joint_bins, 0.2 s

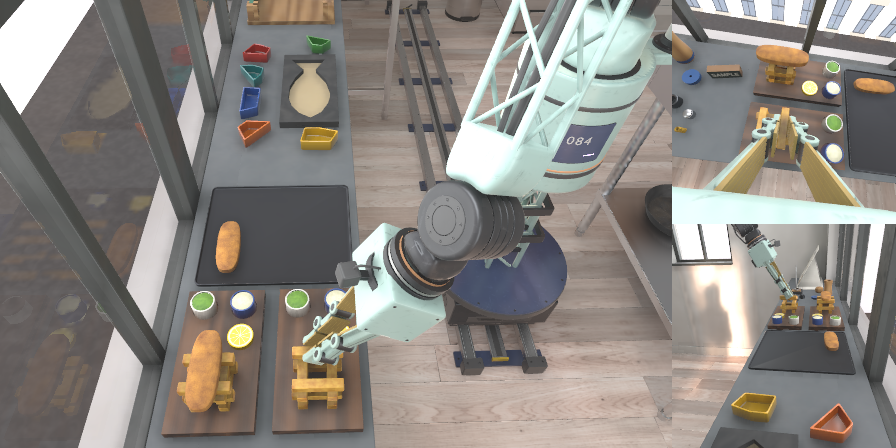R joints 36 49 99 116 -27 -69, 682 -644 113, 0 -50 -86, -100 0 0, 15. Torso joints 222. Camera 1009 -631 793, -64 3 -76, 3 100 1

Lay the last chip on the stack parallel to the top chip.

128 130 128 123 129 133 20 128
